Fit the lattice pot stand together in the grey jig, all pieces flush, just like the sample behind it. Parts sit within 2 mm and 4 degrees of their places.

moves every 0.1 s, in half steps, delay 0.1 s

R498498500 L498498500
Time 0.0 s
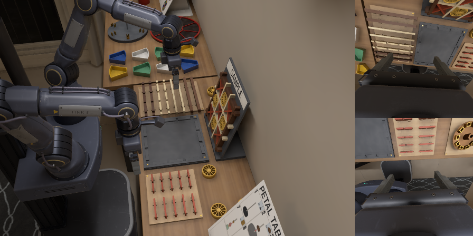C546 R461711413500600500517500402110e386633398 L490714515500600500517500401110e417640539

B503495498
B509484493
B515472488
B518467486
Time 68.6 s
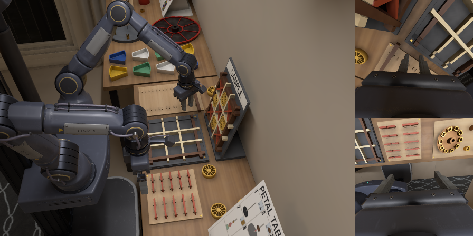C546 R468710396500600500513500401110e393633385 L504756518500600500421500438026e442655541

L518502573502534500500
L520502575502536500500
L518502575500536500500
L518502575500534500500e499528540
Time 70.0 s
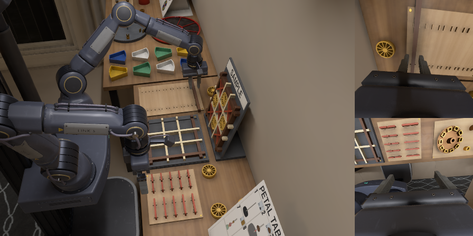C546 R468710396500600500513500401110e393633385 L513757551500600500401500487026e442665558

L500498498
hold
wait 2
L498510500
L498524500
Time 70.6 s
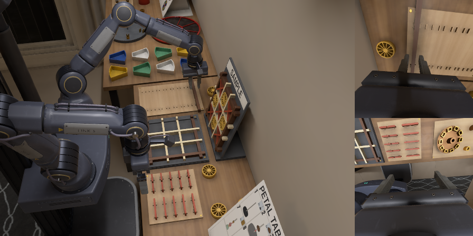C546 R468710396500600500513500401110e393633385 L513757551500600500401500487026e442665558

L496528500
L496524500
L498518500
L498512500
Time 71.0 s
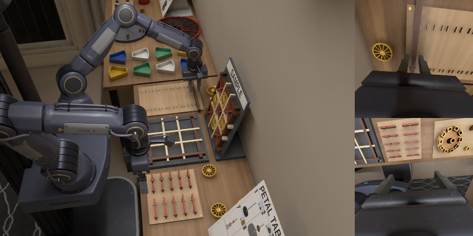C546 R468710396500600500513500401110e393633385 L513762551500600500401500487026e443668558

hold
hold
L498498500500500498474
hold
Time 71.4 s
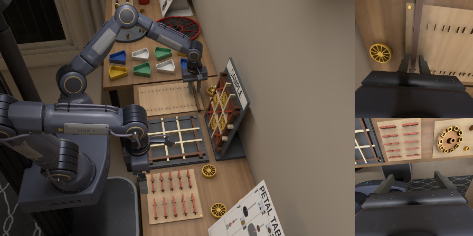C546 R468710396500600500513500401110e393633385 L513764551500600500401500487026e444668558

L498498500500500500500
hold
hold
hold
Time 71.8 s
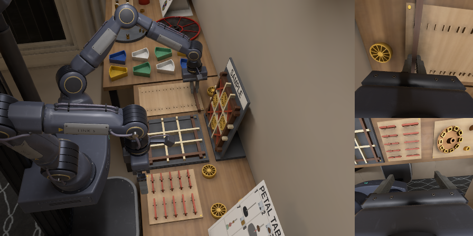C546 R468710396500600500513500401110e393633385 L513764551500600500401500487011e444668558

R498502500500498500460 L500494500
R499512508500488500460 L498476500
R499524516500476500460 L496458496500496500500
R498532520500468500500 L483454487500486500500
R500534520500464500460 L472460478500476500500
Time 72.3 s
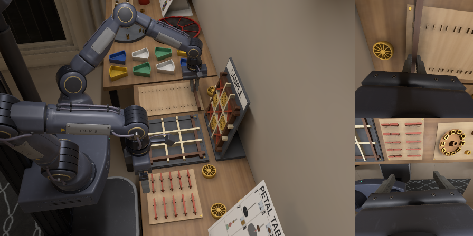C546 R469713398500600500522500402097e394633385 L512759551500600500401500486011e442666558

R500536520500464500460 L466474473500468498500
R500536522500466500460 L463490471502466498500
R498536522502464498460 L461496471502466500500
R498534522502464498472 L461496471500466500500
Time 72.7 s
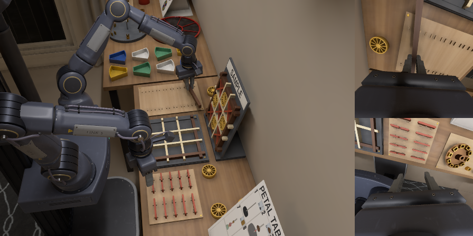C546 R469721403499600500547500412050e399633385 L506754545501600501406502465011e437658555

R498534522500464500500 L463496471500466500500
R500536522500464500500 L465498469502466500500
R500536520500464500500 L467498467502466500500
R500536522500464500500 L469496467500466498500
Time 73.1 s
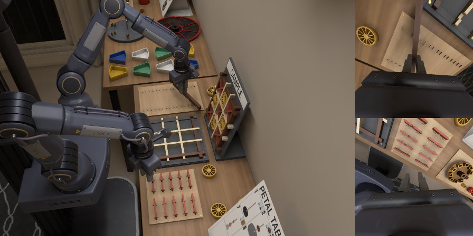C546 R469729407500600500569500428022e404633385 L499754539501600503419502442011e433652551

R500534522500466500500 L471496464500466498500
R500534522500464498500 L473496462502466500500
R500534522502464498500 L475496462502466500500
R500536522502464500500 L477498462500466500500
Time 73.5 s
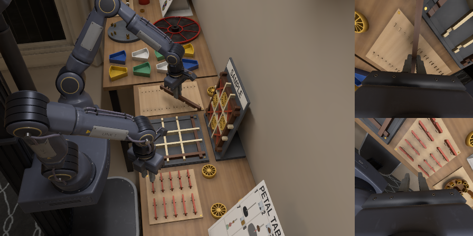C546 R469737412500600500586500449022e411633386 L493753531501600504436504423011e431648547

R500536522500464500500 L478498460500466498500
R500536522500464500500 L480496460502466498500
R498536522500466500500 L480496458502466500500
R498534522500466498500 L482498457500466500500
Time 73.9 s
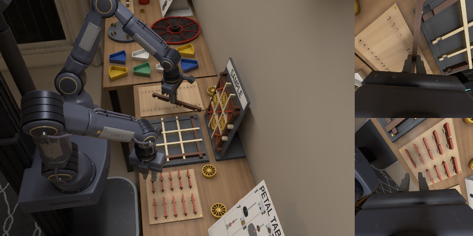C546 R469745417499600500597501474022e419634388 L488753522501600505458505409011e430645541

R500534522500464498500 L482498455500466500500
R500534522502464500500 L482496455500466498500
R500532520502468500500 L482496457502466498500
R499526516500474500500 L482498457502466498500
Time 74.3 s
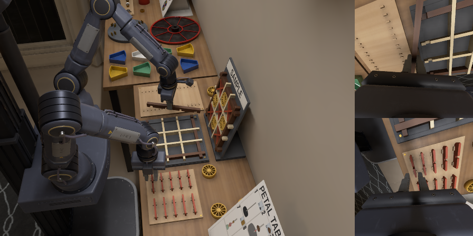C546 R470753422500600500600500501022e428636390 L485753513500600506483506402011e431643535

R499514510500484500500 L482504457502466500500
R498504504 L484510459500468500500e512502477
L488520473500478500500e517508485
L493528487
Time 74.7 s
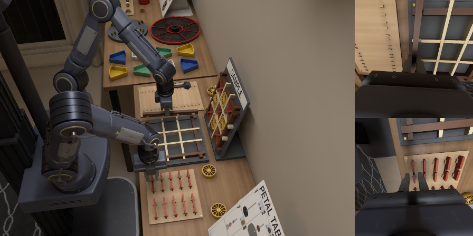C546 R470757424499600500599500514022e433638391 L482754504499600507508507401011e432642529

L496520496500496498500
hold
L498498500
hold
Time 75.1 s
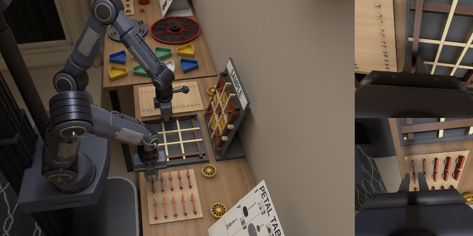C546 R470757424499600500599500513022e433638391 L481758502499600507513507401011e434644527

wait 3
R498498500
hold
hold
R498510500 L500504500
R498524500 L500510500
R496530500500500498500 L500514500
